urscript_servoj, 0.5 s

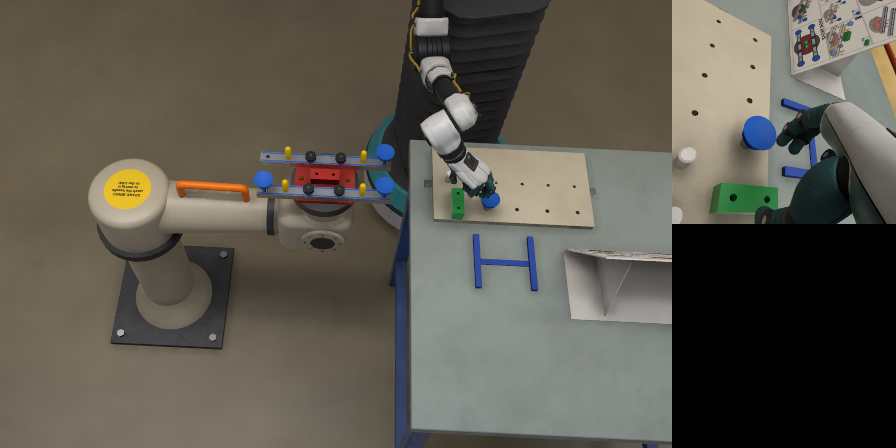R joints 35 6 82 35 -94 -48, 569 -181 969, 0 0 -100, 56 83 0, 61, tips 15 9 124, 24 85 125, 6 85 125, -10 40 66, -21 39 59. Torso joints 441. Base. Camera 1440 -706 2524, -46 10 -88, 17 99 2
servoj([0.6165, 0.0962, 1.4279, 0.6172, -1.6393, -0.8399])
rq_move(93)
set_thumb([0.015, 0.009, 0.124])
set_index([0.024, 0.085, 0.125])
set_middle([0.006, 0.085, 0.125])
set_ring([-0.010, 0.040, 0.066])
set_little([-0.021, 0.039, 0.059])
set_torso([0.441])
set_base([0.000, 0.000, 0.0000])

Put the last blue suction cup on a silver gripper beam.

servoj([0.6947, -0.0360, 1.2432, 0.5407, -1.6068, -0.9993])
rq_move(92)
set_thumb([0.015, 0.008, 0.124])
set_little([-0.021, 0.040, 0.059])
set_base([0.000, 0.000, -0.0001])
